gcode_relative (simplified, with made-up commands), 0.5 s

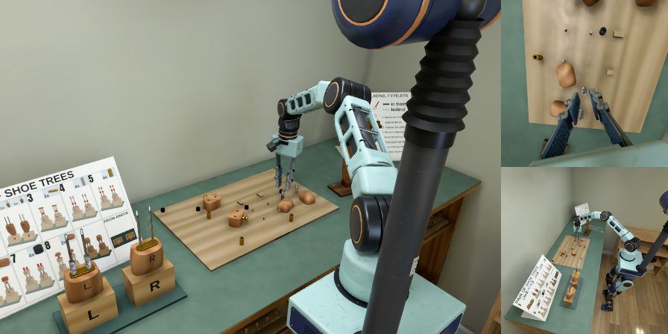R 614 -294 79, 0 1 -100, 92 39 1, 25. Base. Camera -309 594 811, 69 -55 -47, -61 -79 3

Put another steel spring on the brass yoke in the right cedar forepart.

G91 G1 X-0.4 Y-0.6 Z-26.8
